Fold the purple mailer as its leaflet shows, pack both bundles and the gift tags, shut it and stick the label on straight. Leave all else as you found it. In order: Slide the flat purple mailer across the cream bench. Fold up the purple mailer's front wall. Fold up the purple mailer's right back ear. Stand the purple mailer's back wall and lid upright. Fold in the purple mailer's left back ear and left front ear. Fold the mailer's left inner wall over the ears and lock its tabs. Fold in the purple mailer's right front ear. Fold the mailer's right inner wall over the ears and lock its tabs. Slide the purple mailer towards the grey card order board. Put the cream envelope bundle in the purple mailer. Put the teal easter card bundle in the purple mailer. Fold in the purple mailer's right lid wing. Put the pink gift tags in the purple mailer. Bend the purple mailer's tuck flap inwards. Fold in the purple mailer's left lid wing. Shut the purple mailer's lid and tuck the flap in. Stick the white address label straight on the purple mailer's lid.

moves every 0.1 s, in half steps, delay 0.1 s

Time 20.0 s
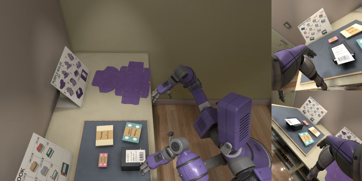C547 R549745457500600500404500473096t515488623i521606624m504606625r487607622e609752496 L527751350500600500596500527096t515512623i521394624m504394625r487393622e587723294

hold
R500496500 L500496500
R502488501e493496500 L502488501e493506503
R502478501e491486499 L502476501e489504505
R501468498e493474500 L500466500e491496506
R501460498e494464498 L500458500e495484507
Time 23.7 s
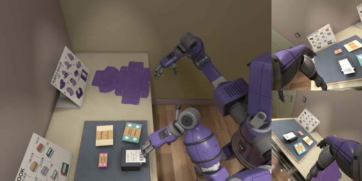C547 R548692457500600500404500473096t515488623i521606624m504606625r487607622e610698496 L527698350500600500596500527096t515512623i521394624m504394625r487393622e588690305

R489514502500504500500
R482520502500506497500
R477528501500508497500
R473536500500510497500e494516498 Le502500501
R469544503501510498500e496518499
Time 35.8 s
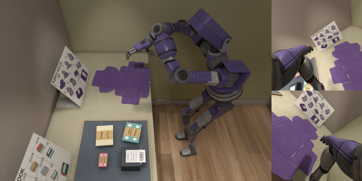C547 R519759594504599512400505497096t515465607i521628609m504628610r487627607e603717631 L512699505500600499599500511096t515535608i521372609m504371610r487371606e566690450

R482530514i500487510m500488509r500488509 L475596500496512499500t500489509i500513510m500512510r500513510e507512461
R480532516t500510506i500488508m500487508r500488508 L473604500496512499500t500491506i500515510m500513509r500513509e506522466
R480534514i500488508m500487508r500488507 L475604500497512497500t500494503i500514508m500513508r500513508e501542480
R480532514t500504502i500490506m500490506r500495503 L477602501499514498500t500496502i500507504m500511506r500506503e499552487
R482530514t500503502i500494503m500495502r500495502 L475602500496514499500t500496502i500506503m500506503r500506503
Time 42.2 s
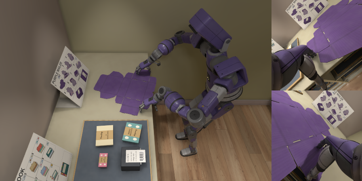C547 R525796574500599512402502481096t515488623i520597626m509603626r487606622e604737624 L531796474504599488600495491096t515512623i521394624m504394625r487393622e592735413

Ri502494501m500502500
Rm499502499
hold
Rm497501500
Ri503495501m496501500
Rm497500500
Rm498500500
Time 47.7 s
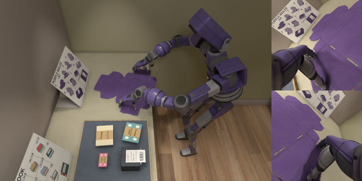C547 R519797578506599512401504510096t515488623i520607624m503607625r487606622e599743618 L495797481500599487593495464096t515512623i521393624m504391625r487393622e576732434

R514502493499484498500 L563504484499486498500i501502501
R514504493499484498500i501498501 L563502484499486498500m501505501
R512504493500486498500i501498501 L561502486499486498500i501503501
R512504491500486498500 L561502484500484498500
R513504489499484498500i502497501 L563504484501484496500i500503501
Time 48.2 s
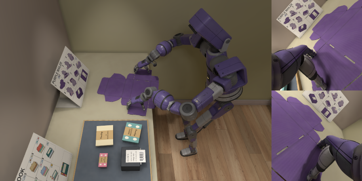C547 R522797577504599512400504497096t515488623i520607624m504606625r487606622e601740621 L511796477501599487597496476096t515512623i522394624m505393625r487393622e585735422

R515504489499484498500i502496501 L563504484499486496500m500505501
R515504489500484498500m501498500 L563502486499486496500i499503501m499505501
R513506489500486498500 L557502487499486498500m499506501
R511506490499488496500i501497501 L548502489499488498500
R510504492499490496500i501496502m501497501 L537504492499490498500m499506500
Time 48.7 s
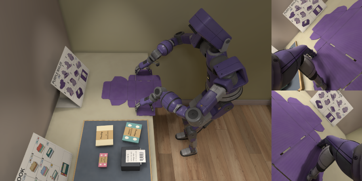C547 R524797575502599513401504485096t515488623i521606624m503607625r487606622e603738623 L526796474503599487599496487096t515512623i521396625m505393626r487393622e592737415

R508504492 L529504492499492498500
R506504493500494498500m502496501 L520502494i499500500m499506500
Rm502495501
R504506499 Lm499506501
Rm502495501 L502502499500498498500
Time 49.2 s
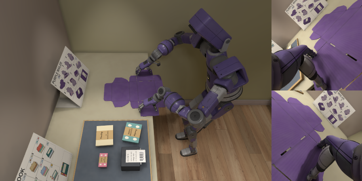C547 R525797574501599513402503482096t515488623i521605625m504607625r487606622e603738623 L530796474503599487599495490096t515512623i521396625m504394625r487393622e594738414

hold
Li500499500
R508506494t500511501i500494501m501498500r500495500 L505504495
R517506490t500516501i500489501m500499500r500489500 L513504489
R520506486t500516501i500490501r500489500 L517506488i500499499
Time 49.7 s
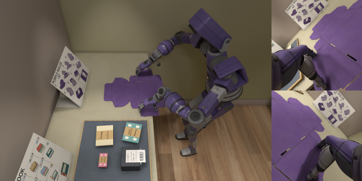C547 R526796573501599512402503482094t515497624i520604624m504608625r487601622e604738623 L531796473503599488599495490096t515512623i521396625m504394625r487393622e595738413

Rt500513500m500498500r500489500
R506496493501496494500t500507500i501487501r500489500 L506488499500500500500
R497472493499488494500t500505500i501484501m501499500r500489500 L506460508501502504500i499498499
R495464486499478496500i501485501r500496500 L515448524505506514500
R494474480499470498500t500506500i500500501m500498501r500507500 L529464542509510523500i500496499m501497500
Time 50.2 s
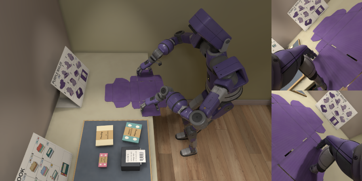C547 R527792570502599512404505473071t515510624i521586625m504607625r487585622e603736624 L533790474498599489599501488096t515512623i520398625m503399626r487393622e596737410

R500494475499464496500t500515499i500498501m500494501 L541486551512512527500m501495499e525518489
R500500475499462496500t500499500i500497499m500496500r500496500 L545494554514514530500
R500502473497462497500t500496500i500499499m500492500r500496500 L544494556515516530500
R500502473497462497500i500498500m500489500r500496500 L545494554515514530500
R498500475497462497500i500499500m500488500r500496500 L545492554514514530500
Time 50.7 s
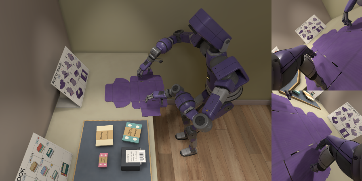C547 R527791563501599511418507443064t515512624i521585625m504597625r487587622e600735623 L544787489471596503593529478096t515512623i521395624m504394625r487393622e604744409

R500502473497460495500m500488500 L545494554514514530500
R500502473499462498500t500503500m500500499r500497500 L543494553514514530500e533534510
R498500473499462498500t501514499i500493500m500499500 L545496554515516532500e534534512
R500500475499462498500t500499500i500499500m500498500 L543494553515514532500e534536514
R500502475497462495500i500501500m500495500 L541496553514514530500
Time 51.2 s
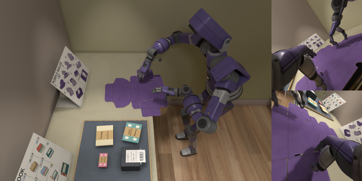C547 R526791556500600510446508416051t515517624i521580625m504588625r488583622e595736620 L555784505446581522576559472096t515512623i521395624m504394625r487393622e613754412

R500502475497460495500m500495500 L543496553513514532500
R498502473499460498500m500496500 L543496553513514532500
R498500473499462498500 L543496553513514532500
R500500473499462496500 L541494553515516532500e516526526
R500502475499462496500 L532496540511512525500
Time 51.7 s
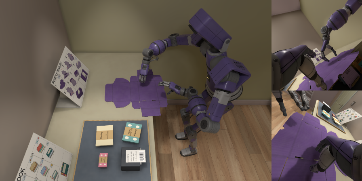C547 R526792549500600508476508403056t515511624i521582625m504583625r488583622e588739614 L565782518430562537555579472096t515512623i521395624m504394625r487393622e621763419

R500502475499462498500 L515498522505506512500
R499506479499470498500
R500514490
R500522498
R502524500
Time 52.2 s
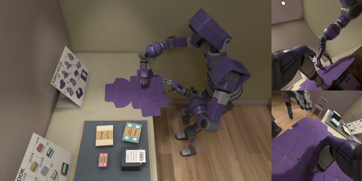C547 R526795545501600507496507400056t515511624i521582625m504583625r488583622e583741608 L567782521428557540550582473096t515512623i521395624m504394625r487393622e621764420

R500524500
R500522502
R499526504
hold
R501524504504500499500i499503501m499502501
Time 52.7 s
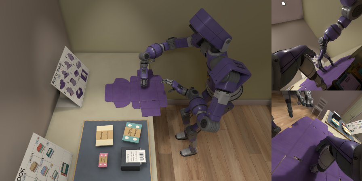C547 R526796545500600505497505400054t515511624i521580625m504581624r488583622e584742608 L567782521428557540550582473096t515512623i521395624m504394625r487393622e621764420

Ri499504501m499503501
Rm499504501
Ri499505501
Ri499506501m499505501
Rm500505501 L496498499
Ri499507501m500505502 L494498499
Rm500505502
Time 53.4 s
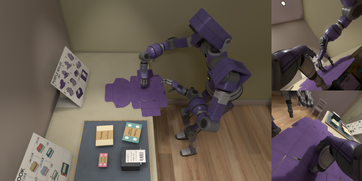C547 R526796545500600504497504400055t515511624i521580625m504581625r488583622e584742608 L567781521428557540550582473096t515512623i521395624m504394625r487393622e621764420

Ri499507501m500505502
Ri499508501m500505502
L498502501
Rm500506502 L492520506500500502500
R500526502i499509500 L489540510501498502500
L487550513
L485546513500498502500
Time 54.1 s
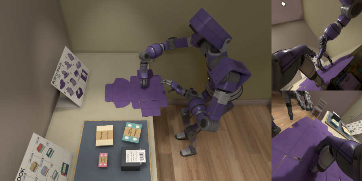C547 R526796545500600504497504400055t515511624i521581626m504582625r488583622e584742608 L566787522427556540549583474096t515512623i521395624m504394625r487393622e621766424

Ri499510500 L478530507
L471516499e482498508
L466508496500500498500
Rm500506501 L468502497500498498500
Ri499511500 L475476500496492491500
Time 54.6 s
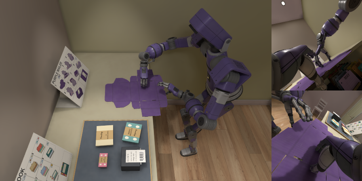C547 R526796545500600504497504400055t515511624i521581626m504582625r488583622e584742608 L559793523427556539549583474096t515513623i521395624m504394625r487393622e618766426

Ri498511500 L479450501493484484500
Rm500506501 L473444500490478479500e483504519
Ri498511500 L466450498489474475500t498494502e472506532
L455456498490474473500t498492502e464506541
Ri498512500 L449464496490474471500t498491503e460504548
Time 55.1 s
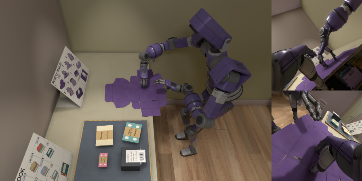C547 R526796545500600504497504400056t515511624i521582625m504583625r488583622e584742608 L554782523432570523567572479096t516517621i521395624m504394625r487393622e613768432

L442472493493474470500t499491503e455500553
L438480492495474470500t499491503e454498555
R500528500 L433490488496472472500t500491503e456496555
L431498488497472479500t500491503e461494552
L433508488497478487500t501491503e470492538
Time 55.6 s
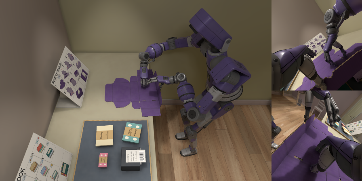C547 R526796545500600504497504400056t515511624i521582626m504583625r488583622e584742608 L540778520449586504586551494096t514514622i521395624m504394625r487393622e602767446

Ri498512499 L439518490499486494500e480492522
L448522492t501490503
Ri498513499 L462522495t501490503
Rm499505502 L478516497
L486508497
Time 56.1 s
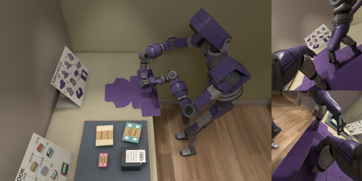C547 R526796545500600504497504400057t515511624i521584625m504583625r488583622e584742608 L529782518454589500589546501096t514513623i521395624m504394625r487393622e599766449

Ri499510500 Lt501490503
L490508498t502489503
Ri499509500
hold
Lt502488504
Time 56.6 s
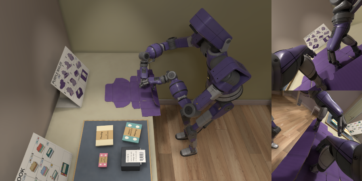C547 R526796545500600504497504400057t515511624i520584625m504583625r488583622e584742608 L528782518454589500589546501096t514514622i521395624m504394625r487393622e599766449

Ri500509500 Lt502487504
Ri500508501m499505503 L497504497499500504500t503490502i500497498m500497499r500497499
L530484503499506504500t503498499i501489494m500492496r500492496
L562462508500510502500t502500498r500493496
Rm499506502 L561464512499510487500t501505496e502502500
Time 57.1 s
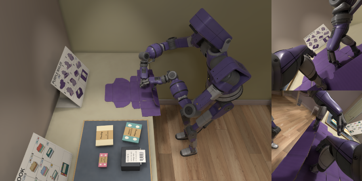C547 R526796545500600503497503400056t515511624i520583626m504582626r488583622e584742608 L533779519453589501589547499096t516510623i521391623m504389623r487388619e601767448

Ri500509500 L544480514498508473500t500505497e486494515
L529490515496506464500t500504498
R499524504506502499500 L523494514497506462500t499504499
R491504512500504500500i501508499 L523496516497506460500t499504499
R478482522491508502500m498506501 L523498516497504460500t499503500
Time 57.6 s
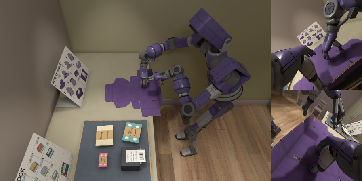C547 R526796546500600502497502400060t515511624i521589626m504585626r488583622e584742608 L545775523482598501598518492096t516518619i521388621m504386621r487386618e597765455

R463474534479512503500i500498499 L527502517497504462500
R459480542470512505500i500493500m500497498 L535514517497502469500
R456488545466512506500i500493500m501495498 L550544514498502481500
R455490545464512506500m501495499 L561570512e542528489
R455492543464512506500i500498500 L553588508500500498500e548530478
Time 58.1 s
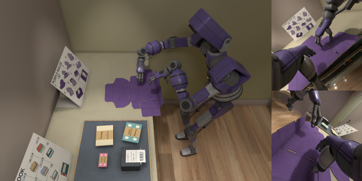C547 R516791554495598479488478403058t515511624i521584625m503584625r488583622e587743610 L556781527504600500599496489096t515520619i521388621m504386621r487386618e600768460

R455492543464512506500 L538592505e546526478
R455492545462512505500 L520568503
R455492543464512506500 L508534502500500500500
R461498536470514505500 L500518500
R471506526476514505500 L500516500
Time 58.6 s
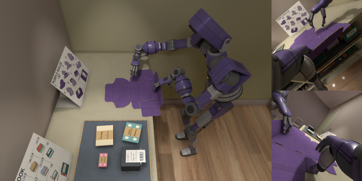C547 R504788564487584448480446418057t515511624i521583625m504583626r488583622e582746603 L562797528505600500599495490096t515520619i521388621m504386621r487386618e607772457

R482518516487514503500
R490522506496512501500
R496516501500508500500
Lm500500501
hold
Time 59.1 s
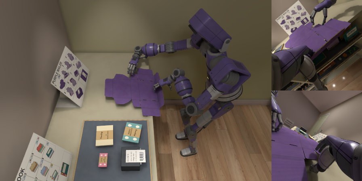C547 R500791567479579443473439425057t515511624i521583625m504583626r488583622e581747600 L563798528504600500599496490096t515520619i521388621m504386621r487386618e608772457

hold
hold
hold
R502502499
hold
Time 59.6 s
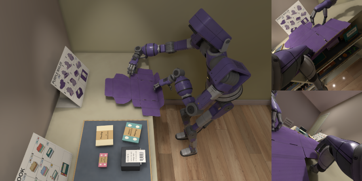C547 R500791567480580443473439425057t515511624i521583625m504583626r488583622e581747600 L562798528504600500599496489096t515520619i521388621m504386621r487386618e608772457

hold
hold
R500500484500494500500
R501500467500488500500
R501498459500486500500
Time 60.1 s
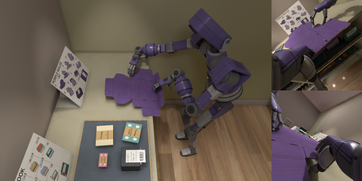C547 R501791564481579442476439424057t515511624i521583625m504583626r488583622e580747599 L563798528504600500599496490096t515520619i521388621m504386621r487386618e608772457

R501498461498488500500
R500498475498492500500 L499498498
L499492498
R500500498 L496484499
L492480500
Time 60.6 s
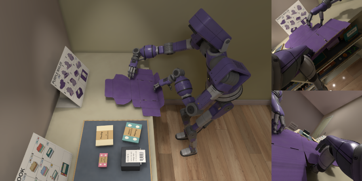C547 R501791558486579440481439423057t515510624i521583625m504583626r488583622e577747596 L562796527505600500599495490096t515520619i521388621m504386622r487386618e607772457

L470486503
L445494506
R500500500 L430498508
Rt500501501 L432500509e466478515
L457512506e480486506
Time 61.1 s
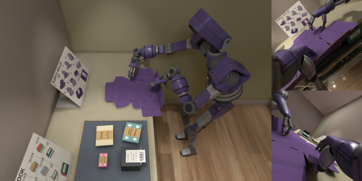C547 R501791558486579440481439423057t515510624i521583625m504583626r488583622e578747596 L550795529505600499599495490096t515520619i521388621m504386622r487386618e600768460

R500498498502498500500 L485524503
R504488484511488498500t501502500 L500532500
R503472470519476496500 L500534498m501500500
R503466453528474496500e479472503 L499536496
R502470441532478495500e483474504
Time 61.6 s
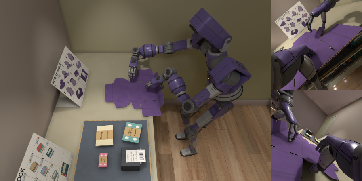C547 R502787554493585447489447416057t515511625i521583625m504583626r488583622e574743595 L547797530502600500599498490096t515520619i521388621m502386620r487386618e601768460

R503484435531480497500e482482496
R502496431531482499500 Li500495497m502501502
R502514429531488499500 Lt500499500i500495496
R501522434529492501500t500502499 Li500494495m503501503
R499526451523496499500 Li500494494m503501503
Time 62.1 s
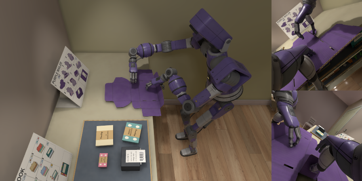C547 R505786536500597476503476403057t515510625i521583625m504583626r488583622e569740591 L547797530501600501599499490096t515519619i521385620m503386619r487386618e601768460

R498524467516498500500t500503499 Li500499498
R496524481510500500500 Li500504502m503501503
R495520486508500500500t500502500 Lt500496501i500504502m502500500r500503502
R496514493 Lt500493502i500504501m501501500
R496504501498500500500t500501501 Li500502501r500503502
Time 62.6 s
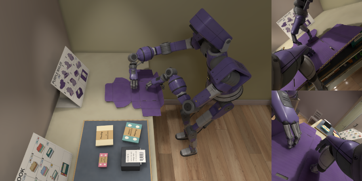C547 R505791530501599487504487401055t515512624i521583625m504583626r488583622e567740587 L547797530501600501599499490096t516519619i521386619m503386620r487387618e601768460

R499480533486500499500t500500501
R502460562476500496500 Lt499496502
R500470578488498491500
R495492573506494485500t500499500
R492502568516490483500t500499500
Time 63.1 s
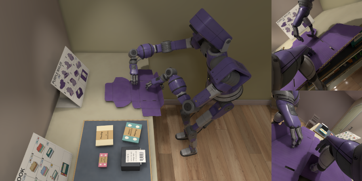C547 R506785542505597478504478403055t515512625i521583625m504583626r488583622e569738592 L547797530501600500599499490096t515515620i521388620m503386618r487389620e601768460

R492504562516492483500
R495504540511496488500
R494504515505498495500
hold
hold
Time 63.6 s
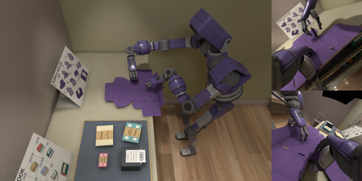C547 R506786553515598488507487401056t515512625i521583625m504583626r488583622e564733589 L547797530501600500599499490096t515515621i521388620m503386618r487389620e601768460

hold
hold
hold
R492504500
hold
Lt500498501
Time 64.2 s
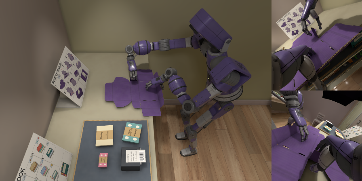C547 R506786553515598488507487401056t515512625i521583625m504583626r488583622e564733588 L547797530501600500599499490096t515514621i521388620m503386618r487389620e601768460

hold
hold
Rt500504500i500495500m500495500r500496500 L497514495497500487500
R494504501t500509500i500490500m500490500r500490500 L497498493497498485500t501500500i500499500m501500502r500498499
R494502499t500511500i500488500m500488500r500488500 L499490494t500505498i500498499m500499501r500496497
R497500497t500511500i500488500m500487500r500488500 L502486490500500492500t499506497i500497498r500495496
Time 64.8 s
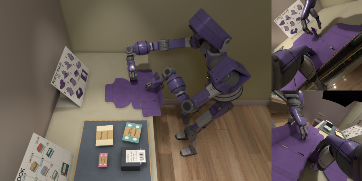C547 R505786553515598488507487401036t515520625i521572625m504572626r488573622e564733588 L547795529507600499599493491096t515518620i521386619m504385620r487387618e599768461

Rt500510500i500495500m500494500r500494500 L507490489t499506497r500496497
R499500498t500504500i500495500m500495500r500494500 L505498487t500503499
Ri500499500m500499500 L504514491
R499502498t500506498i500495499m500496499 L501524496t501500500
R499502498500498500500t500502500i500498500m500499500 L500528500
